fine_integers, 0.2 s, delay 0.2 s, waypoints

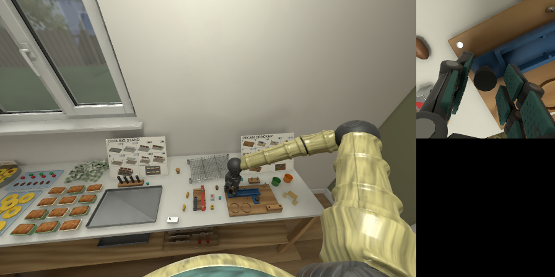R 579 -318 72, 0 0 -100, -82 -57 0, 41. Base. Camera 134 -28 865, 77 -24 -60, -30 -95 0
57918,-31839,7183,-27825,14535,33,4052,0,0,0

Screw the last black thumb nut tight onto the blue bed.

57909,-31826,7096,-30393,8190,22,4054,11,0,6
